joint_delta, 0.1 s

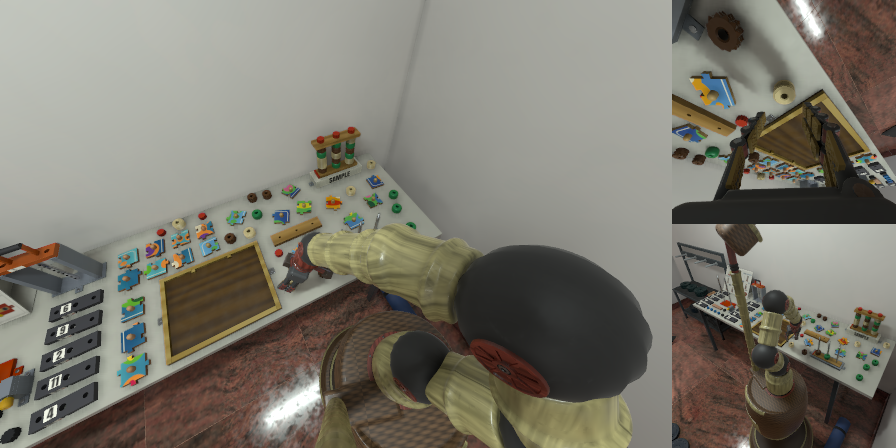R joints -35 -32 62 110 37 23 -65, 341 295 98, 15 39 -91, -93 37 0, 60. Torso joints 91. Base. Head -9 56. Camera 43 182 831, 55 -9 -83, -16 -99 0

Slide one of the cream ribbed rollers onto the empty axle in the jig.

R496500540481532482469500 B500500500
